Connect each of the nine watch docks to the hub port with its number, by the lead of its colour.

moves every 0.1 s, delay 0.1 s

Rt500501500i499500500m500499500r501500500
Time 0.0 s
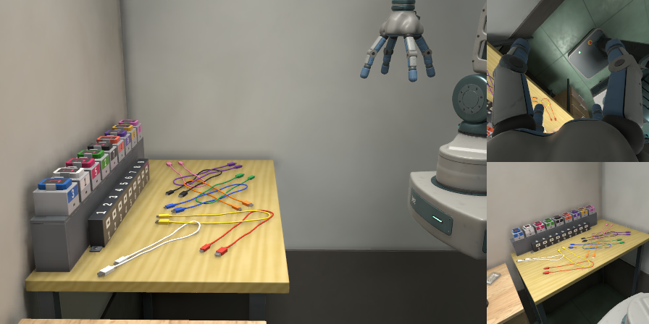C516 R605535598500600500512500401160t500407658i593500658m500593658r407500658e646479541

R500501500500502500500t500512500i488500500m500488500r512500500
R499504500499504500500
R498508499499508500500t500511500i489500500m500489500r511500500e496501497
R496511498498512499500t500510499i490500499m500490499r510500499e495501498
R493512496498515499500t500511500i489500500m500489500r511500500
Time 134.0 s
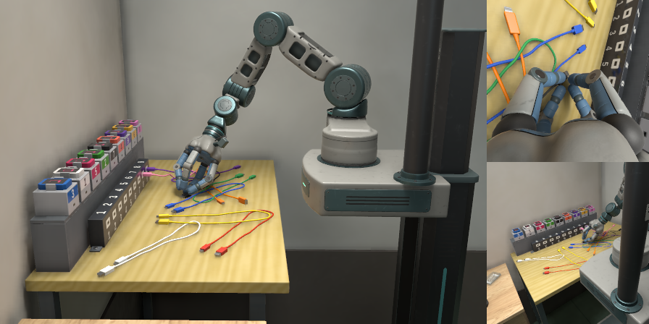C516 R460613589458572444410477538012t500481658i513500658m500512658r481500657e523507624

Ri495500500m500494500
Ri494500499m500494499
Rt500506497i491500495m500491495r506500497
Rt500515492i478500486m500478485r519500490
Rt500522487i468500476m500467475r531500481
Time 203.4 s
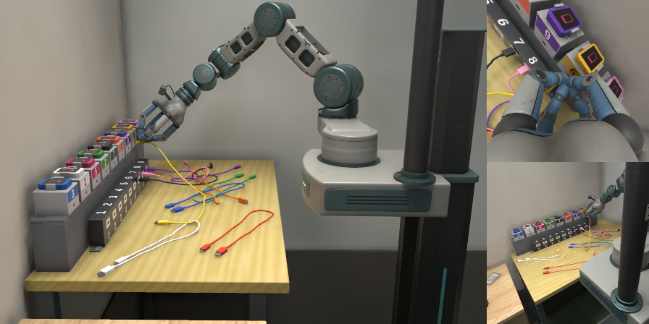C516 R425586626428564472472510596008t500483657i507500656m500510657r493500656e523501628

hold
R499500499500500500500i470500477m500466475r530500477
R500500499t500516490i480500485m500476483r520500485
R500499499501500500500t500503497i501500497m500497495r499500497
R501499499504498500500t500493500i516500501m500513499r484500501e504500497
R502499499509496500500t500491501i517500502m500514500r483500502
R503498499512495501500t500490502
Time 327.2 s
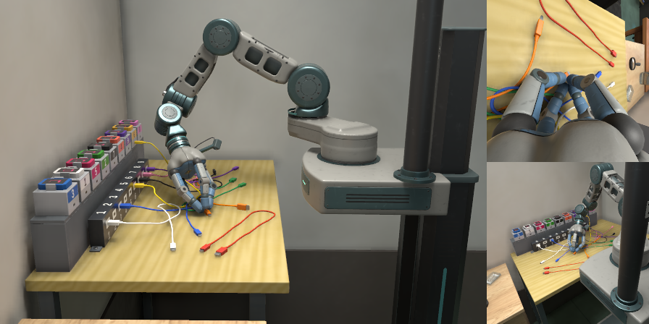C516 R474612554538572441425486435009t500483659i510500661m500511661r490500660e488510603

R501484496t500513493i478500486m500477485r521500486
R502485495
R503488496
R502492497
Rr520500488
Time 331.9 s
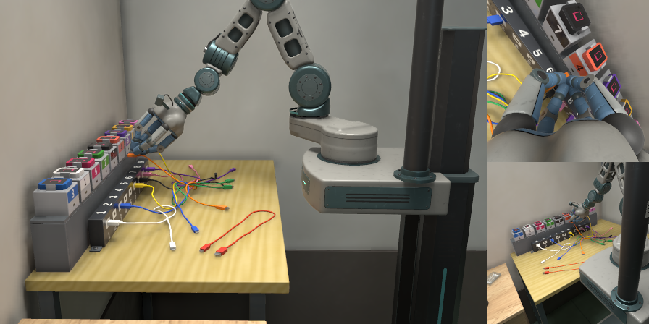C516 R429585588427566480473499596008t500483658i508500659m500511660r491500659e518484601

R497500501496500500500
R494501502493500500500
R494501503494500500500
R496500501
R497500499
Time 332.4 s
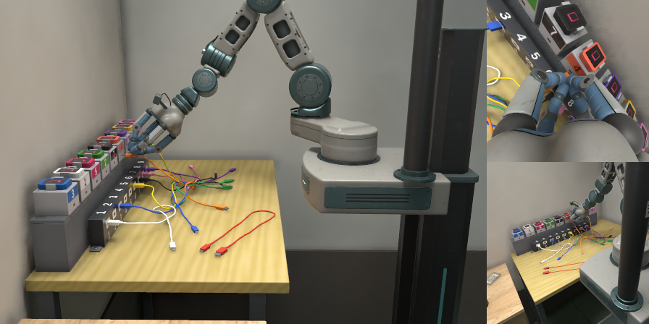C516 R427585588427564476473506596008t500483658i508500659m500511660r491500659e516486604

R497500500
R496500500
R495499500t500516492i477500485m500474484r524500485
R495499500t500518490i474500481m500470480r527500482
Rt500520488i470500478m500467477r530500479
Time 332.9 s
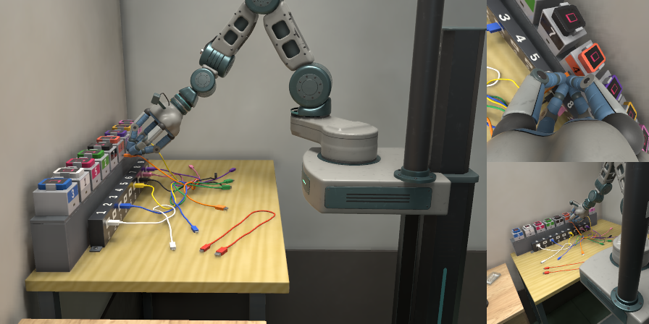C516 R426585588428565475472506596008t500483658i507500659m500511660r491500659e515486604

Rt500522487i468500476m500464474r533500476
Rt500524485i465500473m500461471r535500473
Rt500526484i464500471m500460469r536500471
Rr536500472
hold
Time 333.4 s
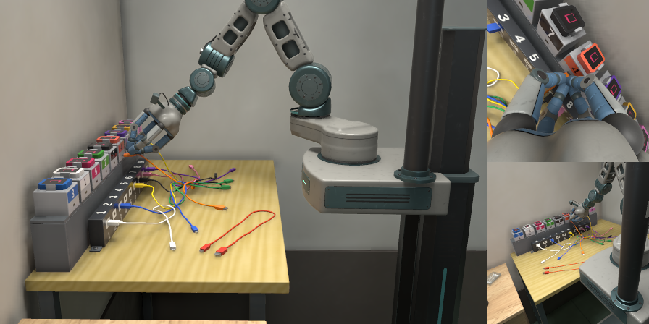C516 R426585588428565475472506596008t500483658i507500658m500510660r492500658e515486604

hold
hold
hold
R496500500
hold
R495500500
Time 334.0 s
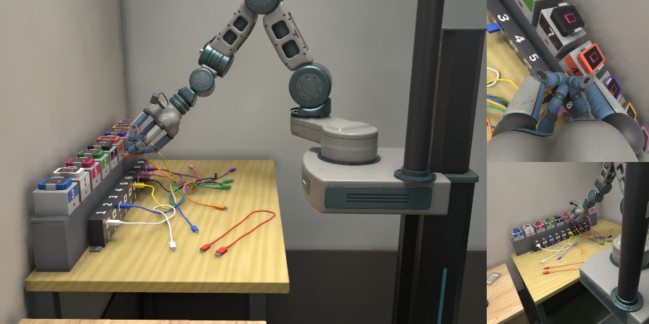C516 R425585588428565475472506596008t500483658i507500658m500510660r492500658e515486604

hold
R495499500
hold
hold
hold
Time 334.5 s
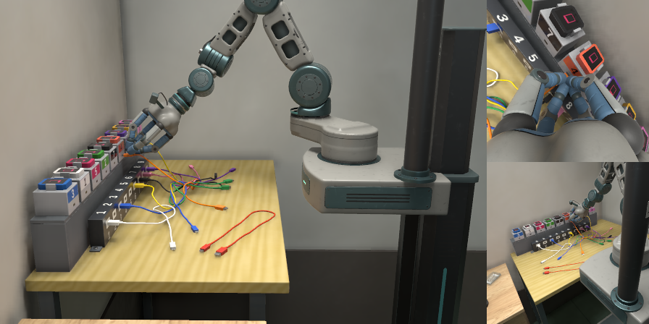C516 R425585588428565475472506596008t500483658i507500658m500510660r492500658e514486604

hold
hold
R497501500501501503500
R498501500502502504500
R497501500
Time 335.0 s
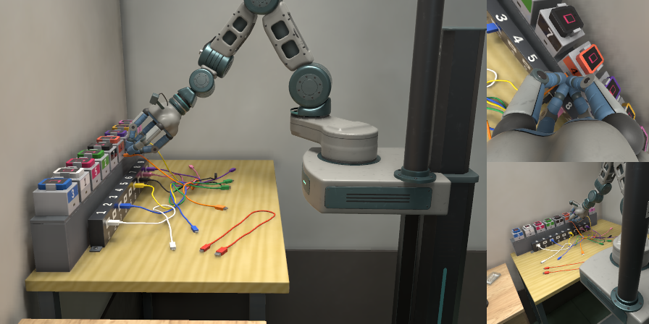C516 R425585588426563476473504596008t500483658i507500658m500510660r492500658e514486603

R495500500501501502500
hold
hold
hold
hold
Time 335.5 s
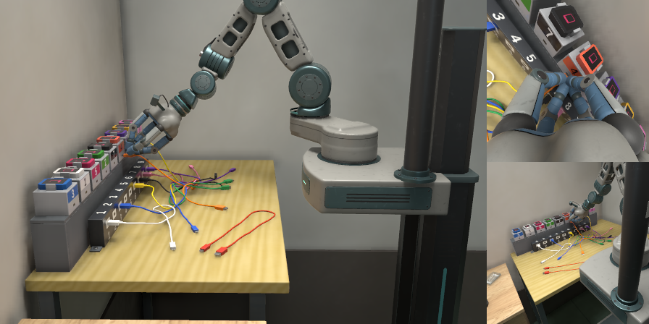C516 R425585588425563477473503596008t500483658i507500658m500510660r492500658e514486603

hold
hold
hold
R495500501499501501500
R494500501498501501500
R494500501
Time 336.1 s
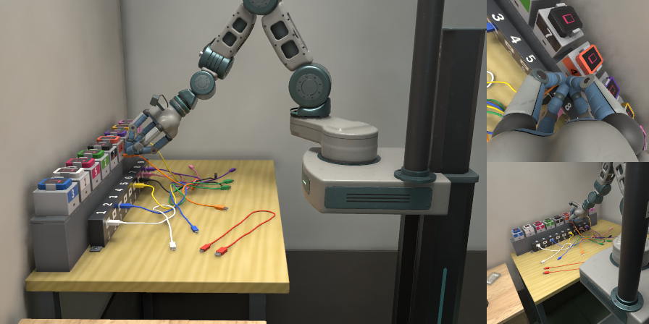C516 R424585588425562477474505596008t500483658i507500658m500510660r492500658e513487603

hold
hold
hold
hold
hold
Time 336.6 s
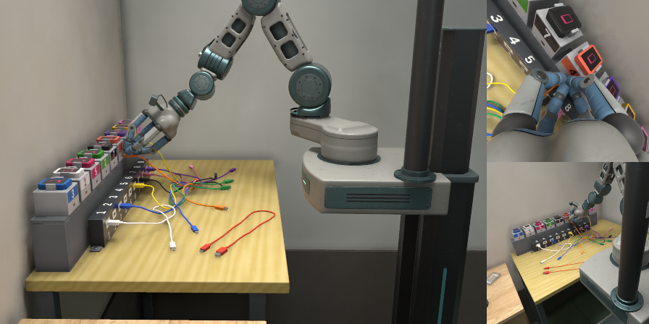C516 R424586588425562476474505596008t500483658i507500658m500510660r492500658e513487604

hold
hold
R499500500
R500500500501500500500t500520488i474500479m500470477r526500480
R500500500502499500500t500506495i495500492m500492491r505500493
R500499500505498500500t500496499i513500499m500510498r488500499
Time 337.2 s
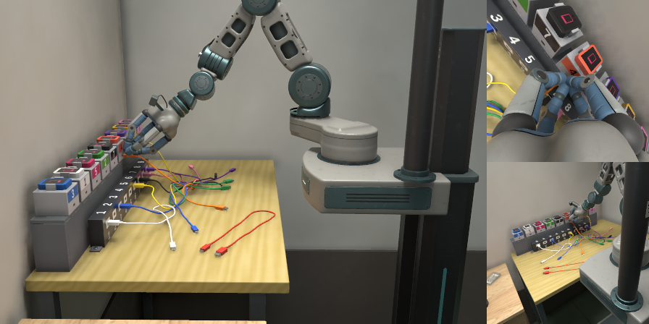C516 R424586588425562477473504596009t500483658i507500657m500511659r492500657e513487603

R502499499509496500500t500494499i515500500m500512498r485500500
R504498498514494500500t500493501m500510500
R504497496516493500500t500496501i509500502
R503499494517493499500i507500502r497500501
R502501494517494499500t500501500
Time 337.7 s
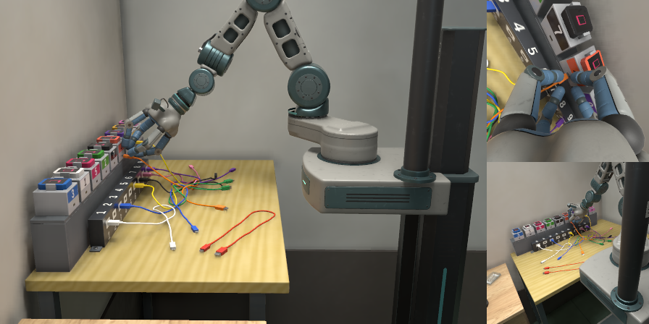C516 R425585587427567484463481591026t500477658i522500657m500522658r478500657e516484598

R502502494516493499500i502500500
R502503496516493499500
R501504497517493499500i499500500
R500504496517493500500i499500500
R500503497515494500500
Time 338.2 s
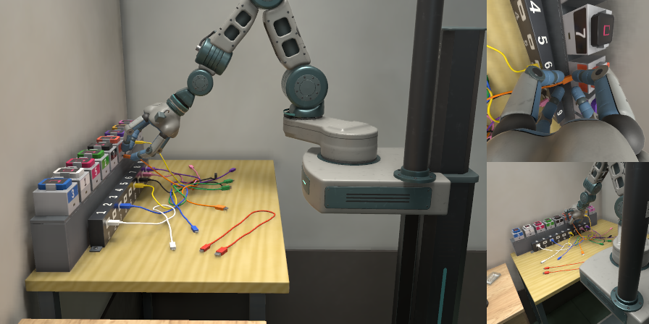C516 R426587585429570496452456576026t500478657i523500658m500522658r477500658e515483591

R501502499509497499500
R500500500504499500500
R500500500501500500500
hold
Rt500505500i494500500m500495500r505500500
R501503502500497500500
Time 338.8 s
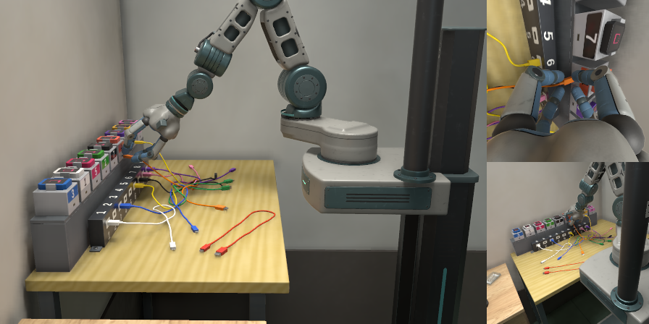C516 R426587585429570500450449570026t500478657i523500658m500522658r477500658e514483589

R502505503500495500500t500505500m500495500r505500500
Rt500505500i494500500m500494500r505500500
R500500501t500502499i496500498m500496498r504500498
Rt500509496i486500493m500486493r514500493
Rt500511495i484500492m500485492r516500492
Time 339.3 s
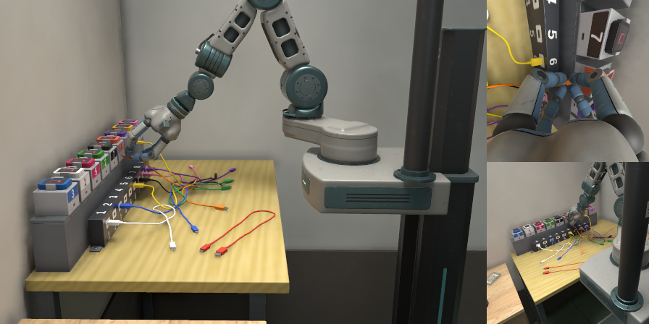C516 R427588585429570497447449568011t500484657i515500657m500515657r484500657e514483591

R499496498500504500500t500510495i485500492m500487493
R497494497500507500500t500507497i490500495m500493497r511500495
R495496497500506500500t500506497i492500496r509500495
R494498499t500507497i491500496r511500495
R492499500t500508496i490500495m500492496r512500494
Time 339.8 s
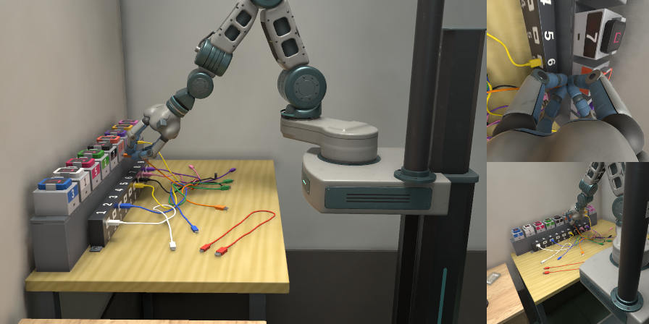C516 R427587585430571502451450571004t500486657i511500656m500509655r486500656e514482588

R491499499i489500494m500491495r513500493
R490499499t500509495i488500493m500490494r514500492
R490499500t500510495i487500492m500489494r516500492
R490498500
Rt500511495i486500492m500488493r516500491
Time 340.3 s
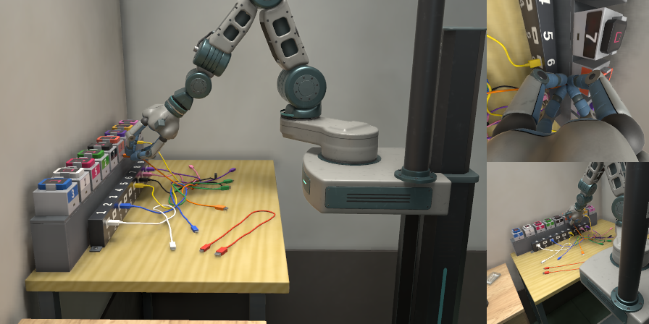C516 R426587585430572502451450571003t500486656i511500655m500509654r487500656e513483588

Rr517500491
hold
hold
hold
Rt500510495m500489494r515500492
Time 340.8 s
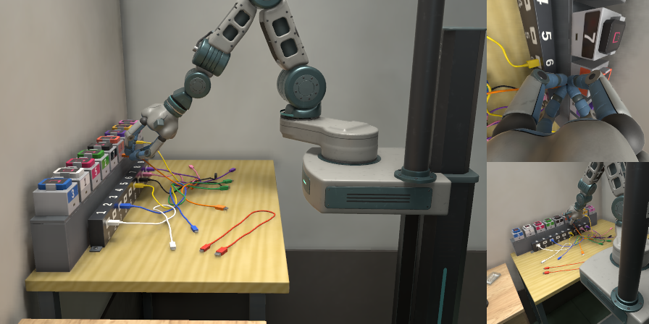C516 R425587585430571502451450571003t500486656i510500655m500509654r487500656e513483588

R493499500
R497500500i487500493m500490494
R500500500t500509495i488500493r514500492
R501500500t500505497i493500496m500496497r509500495
Rt500497500i504500500m500506501r498500499
Rt500492501i511500502m500513503r491500501
Rt500491501i511500502m500513503r490500501
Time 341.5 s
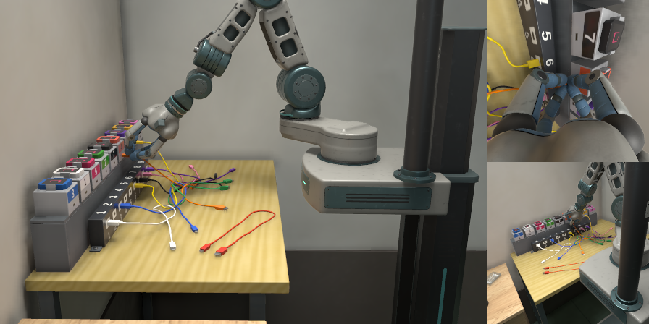C516 R426587585429570502452450572007t500485656i513500656m500511655r486500656e514482588

Rt500492501r491500501
Rt500497501m500504501r496500501
hold
Rt500501500r501500500
Rr501500500
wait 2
R501499500
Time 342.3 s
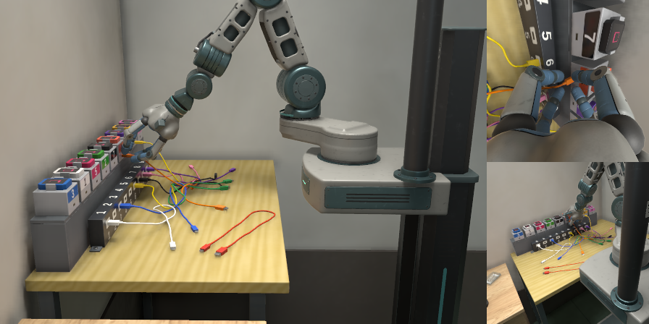C516 R426587585429571502452450572026t500477658i522500658m500522657r477500657e514482588

R504497500
R506494500
R510491500e517497506
R513489500e522497508
R516488500e524496507
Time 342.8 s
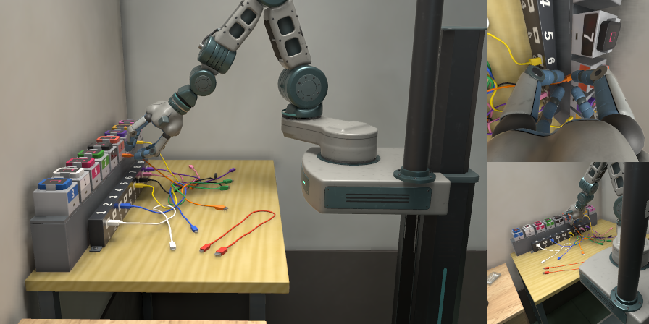C516 R430583585429570502452450572026t500477657i522500658m500522657r477500657e520481590

R515488499e524496507
R513490499
R511492500
R505496500
R501499500
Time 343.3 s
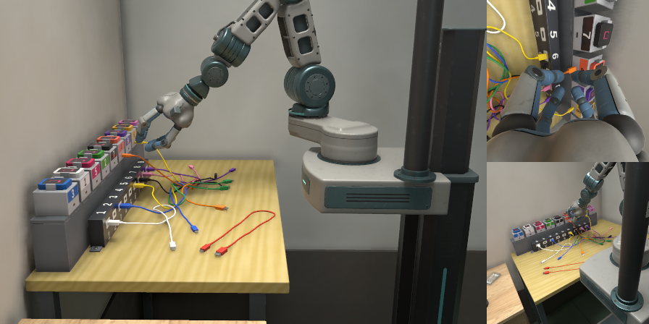C516 R436579585429570502452449571026t500477657i522500658m500522657r477500657e529479592

hold
hold
R502500499500497500500t500501499i498500499m500499499r501500499
R505500497499494499500t500501500i499500500m500499500r501500500
R509500496499490498500
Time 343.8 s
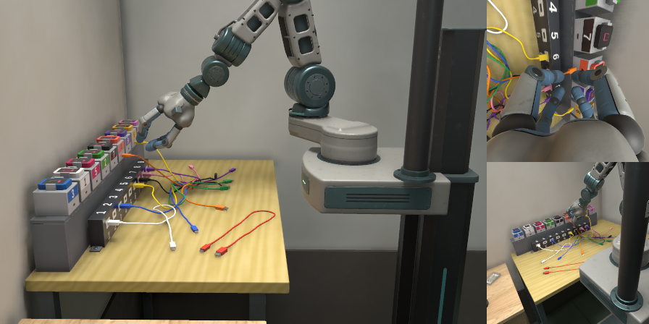C516 R437579584429571498448450570025t500478657i522500657m500522657r478500657e531479594

R511500494499487498500
R512501491498484498500
R512501490498482497500
R513502490498480497500
R513502489499480497500e502505513
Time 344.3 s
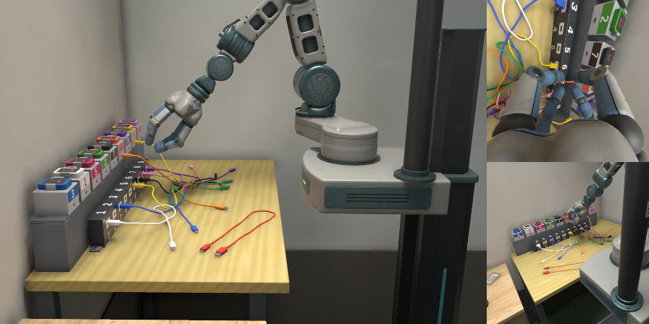C516 R444580579436574477428454552024t500478657i522500658m500521657r478500657e534479599

R512502490499480497500e499506513
R513503489499480497500
R512503490499481497500
R512503490499481496500
R512503490500481496500
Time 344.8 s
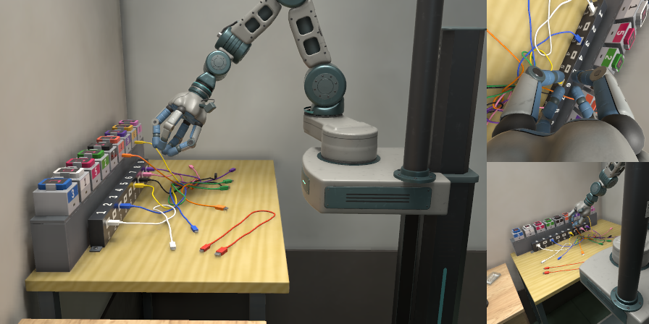C516 R451581573453577456412459524024t500478657i521500658m500521657r478500657e532482605

R512504490500481497500
R512504490500480497500
R512504491501480497500
R511505492501481496500
R512505492501481496500
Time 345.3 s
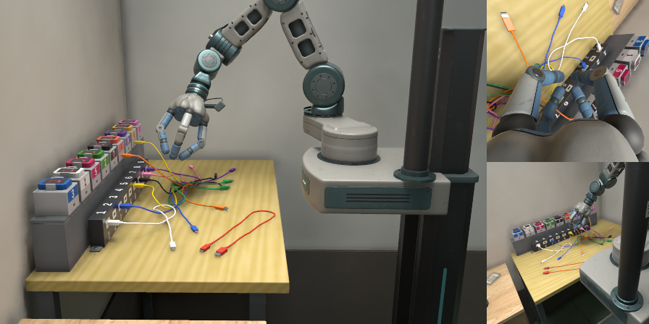C516 R458583568475579445407464491024t500478657i521500658m500521657r478500657e525485607

R511505493501481497500
R511505493502481497500
R511505493502481497500
R511505494502481498500
R511506494502481498500
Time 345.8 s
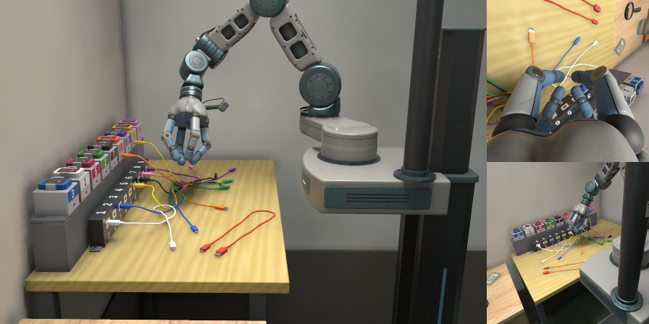C516 R465586565499582443415470458024t500478657i521500658m500521657r478500657e517488607

R510506495502481497500
R509506496503481497500
R509507496503481498500
R509507496503481499500
R508508497503481499500
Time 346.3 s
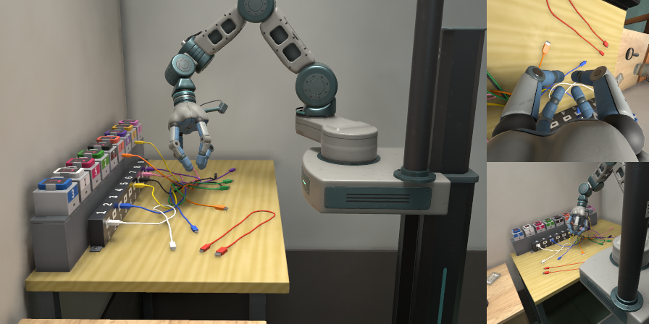C516 R471589563521584450433475430024t500478657i521500658m500521657r478500657e509492603

R507508498503481499500
R506509499503481499500
R506509499503480499500
R505510500504481499500t500498500i502500500m500502500r498500500
R503511500504482500500
